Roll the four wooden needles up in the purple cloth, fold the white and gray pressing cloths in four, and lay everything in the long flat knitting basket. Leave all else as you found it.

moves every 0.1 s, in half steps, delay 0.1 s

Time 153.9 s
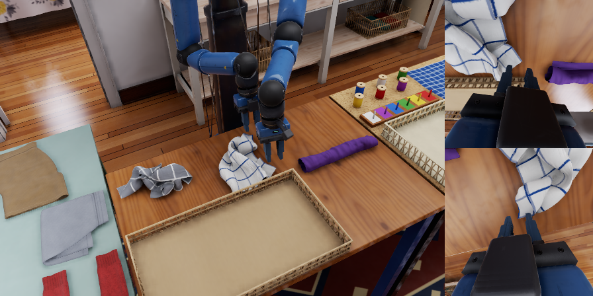C544 R509705483506598482404500471029e457665549 L525706447504599487598499520029e545643527

R506532495506500502500 L499532492510502503500
R504530498506500502500 L500528493510502503500
R501526498 L500524493
R501524498 L499524494
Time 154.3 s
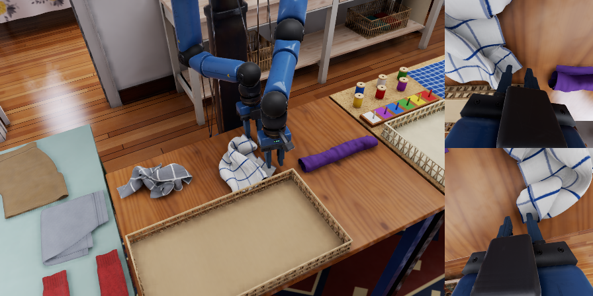C544 R510711482504599487404500471032e458666547 L525713446502600495598499518029e545638522

R501524498 L499524494
R501522498 L499522492
R501520498 L499520492
R500518497 L499518492
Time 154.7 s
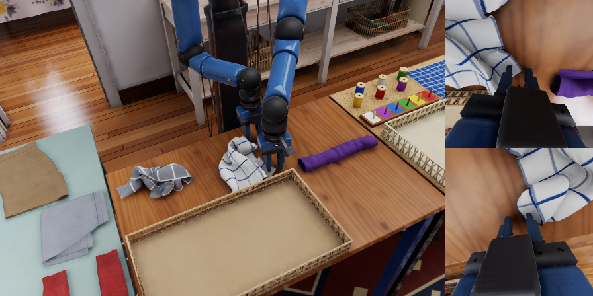C544 R510715482504599487404500471032e458665548 L525716447502600495598499518029e544637521

hold
R501506498
hold
hold
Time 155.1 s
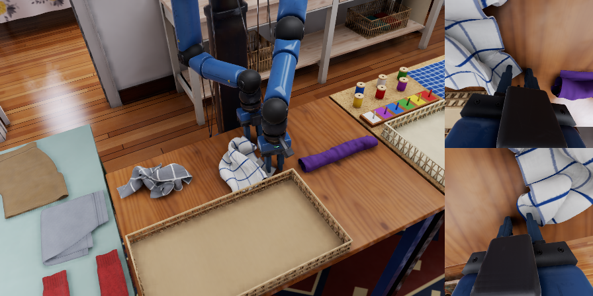C544 R510716482504599486404500471033e458665548 L525716446502600495598499518029e544637521

R510508503 L498512493500500500495
R520508510 L493512492500500500491
R523506512 L493512492
R522506511 L493512492500500500486
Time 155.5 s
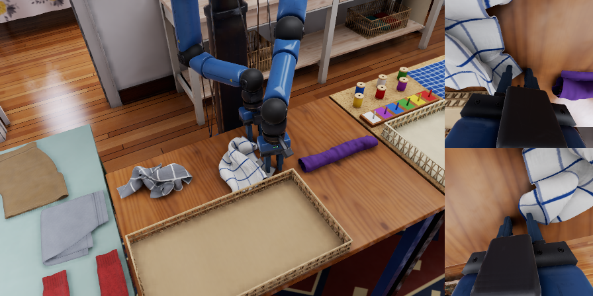C544 R513716484504599486404500471033e458666547 L524716446502600494598499518020e544636520

R521506508 L496512492
R520506507 L496512492501502498495
R517506507 L493512492
R514506505 L495512494502500501497
